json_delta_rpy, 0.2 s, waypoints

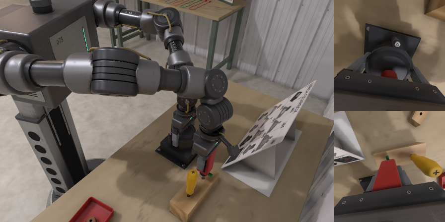R 663 -194 996, 0 0 -100, -39 -92 0, 42. L 561 -19 911, 0 0 -100, -38 -92 0, 100. Base. Camera 662 -694 1616, -19 74 -65, 97 26 2

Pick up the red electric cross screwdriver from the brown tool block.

{"right": {"position": {"x": -1.6, "y": 0.8, "z": 2.5}, "rotation": {"roll": 0.4, "pitch": -0.4, "yaw": -0.4}, "grip": 0.29}, "left": {"position": {"x": -1.2, "y": 0.2, "z": -0.3}, "rotation": {"roll": -0.1, "pitch": 0.2, "yaw": 0.3}, "grip": 1.00}, "base": {"forward": -0.1, "left": 0.0, "turn_left": 0.0}}
